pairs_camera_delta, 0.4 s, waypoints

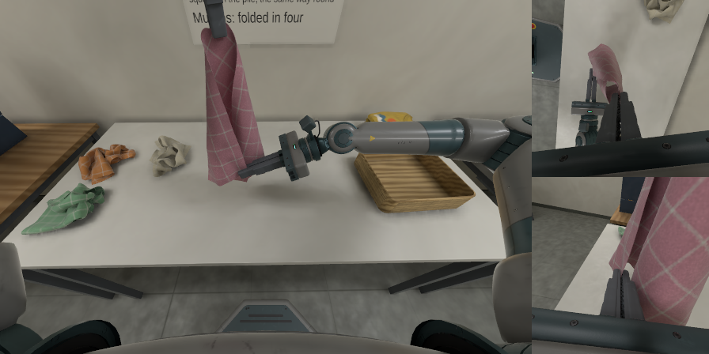R -61 -14 496, -92 31 23, -9 -75 65, 2. L -81 -252 304, 0 52 86, -36 -80 48, 3. Base. Head 0 49. Camera 575, 0 -66 -75

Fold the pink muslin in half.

R: position x=+20 y=-3 z=-4 rotation rx=+0.0 ry=+2.1 rz=-1.8 grip=+1 | L: position x=-4 y=-2 z=+1 rotation rx=-0.6 ry=-4.3 rz=-9.2 grip=+3 | base forward=+0 left=+1 turn_left=+0.0 | head pan=+0.0 tilt=-0.2
